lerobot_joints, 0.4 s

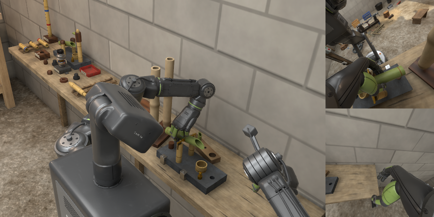R joints 117 68 -78 136 84 -89 102, 389 -202 313, 17 38 -91, 91 -42 -1, 51, tips 15 14 125, 24 79 125, 6 80 125, -10 40 66, -21 39 60. L joints 102 27 -115 54 118 -109 -149, 524 288 133, 13 15 -98, 99 9 15, 26, tips 15 -25 124, 23 -66 125, 6 -66 125, -10 -42 56, -22 -42 51. Torso joints 346. Base. Camera -273 -532 971, 55 64 -53, 78 -63 4
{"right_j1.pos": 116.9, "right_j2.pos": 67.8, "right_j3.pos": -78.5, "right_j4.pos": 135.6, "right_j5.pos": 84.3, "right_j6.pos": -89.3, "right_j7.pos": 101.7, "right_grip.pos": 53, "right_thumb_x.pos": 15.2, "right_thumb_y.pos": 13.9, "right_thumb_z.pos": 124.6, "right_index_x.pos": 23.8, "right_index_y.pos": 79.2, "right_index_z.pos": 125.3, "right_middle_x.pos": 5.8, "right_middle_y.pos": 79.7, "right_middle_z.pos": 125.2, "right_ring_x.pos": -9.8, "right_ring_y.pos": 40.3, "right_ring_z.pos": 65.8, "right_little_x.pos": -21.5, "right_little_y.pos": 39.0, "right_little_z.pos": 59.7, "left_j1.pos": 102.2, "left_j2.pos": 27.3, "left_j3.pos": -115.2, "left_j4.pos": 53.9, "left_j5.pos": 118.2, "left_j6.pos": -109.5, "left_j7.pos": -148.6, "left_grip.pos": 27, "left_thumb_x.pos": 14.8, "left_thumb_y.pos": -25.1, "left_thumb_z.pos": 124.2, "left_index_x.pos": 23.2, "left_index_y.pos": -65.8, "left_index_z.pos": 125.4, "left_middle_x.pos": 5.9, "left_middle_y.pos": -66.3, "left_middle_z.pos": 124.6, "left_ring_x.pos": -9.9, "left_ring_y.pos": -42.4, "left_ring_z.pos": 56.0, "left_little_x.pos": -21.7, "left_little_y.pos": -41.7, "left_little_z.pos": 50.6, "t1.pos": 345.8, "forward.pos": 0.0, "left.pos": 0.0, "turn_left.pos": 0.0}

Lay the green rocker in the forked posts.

{"right_j1.pos": 116.9, "right_j2.pos": 67.8, "right_j3.pos": -78.5, "right_j4.pos": 135.6, "right_j5.pos": 84.4, "right_j6.pos": -89.3, "right_j7.pos": 101.7, "right_grip.pos": 53, "right_thumb_x.pos": 15.3, "right_thumb_y.pos": 14.0, "right_thumb_z.pos": 124.6, "right_index_x.pos": 23.7, "right_index_y.pos": 80.1, "right_index_z.pos": 125.2, "right_middle_x.pos": 5.8, "right_middle_y.pos": 79.7, "right_middle_z.pos": 125.2, "right_ring_x.pos": -9.9, "right_ring_y.pos": 40.4, "right_ring_z.pos": 65.4, "right_little_x.pos": -21.2, "right_little_y.pos": 39.2, "right_little_z.pos": 58.8, "left_j1.pos": 100.7, "left_j2.pos": 26.9, "left_j3.pos": -114.8, "left_j4.pos": 52.0, "left_j5.pos": 118.3, "left_j6.pos": -109.8, "left_j7.pos": -150.4, "left_grip.pos": 12, "left_thumb_x.pos": 17.1, "left_thumb_y.pos": -47.8, "left_thumb_z.pos": 117.3, "left_index_x.pos": 21.7, "left_index_y.pos": -53.4, "left_index_z.pos": 121.6, "left_middle_x.pos": 5.5, "left_middle_y.pos": -56.6, "left_middle_z.pos": 120.9, "left_ring_x.pos": -10.4, "left_ring_y.pos": -41.9, "left_ring_z.pos": 56.6, "left_little_x.pos": -21.3, "left_little_y.pos": -41.7, "left_little_z.pos": 50.6, "t1.pos": 345.8, "forward.pos": 0.0, "left.pos": 0.2, "turn_left.pos": 0.0}
